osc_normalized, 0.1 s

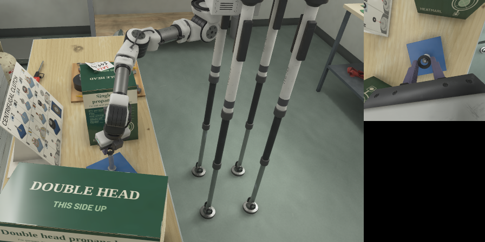R 649 477 152, 17 -31 -94, -86 -50 1, 32. Base. Camera 556 1378 1035, -14 -76 -64, -99 13 6

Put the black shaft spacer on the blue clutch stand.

[0.000, -0.001, -0.020, 0.000, 0.000, 0.000, 0.60, 0.000, 0.000, 0.000]
